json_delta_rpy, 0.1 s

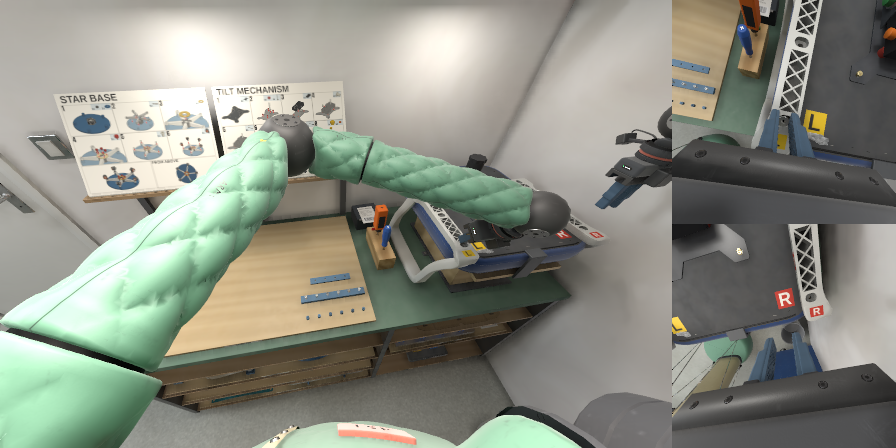R 528 -765 1169, 0 0 -100, 6 -100 0, 24. L 531 -425 1072, 51 4 -86, 7 -100 0, 15. Base. Head -6 43. Camera 142 -22 1532, 72 -7 -69, -10 -99 -1

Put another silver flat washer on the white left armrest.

{"right": {"position": {"x": 0.4, "y": 0.7, "z": 0.3}}, "left": {"position": {"x": 0.3, "y": -0.4, "z": -0.6}, "grip": 0.05}}
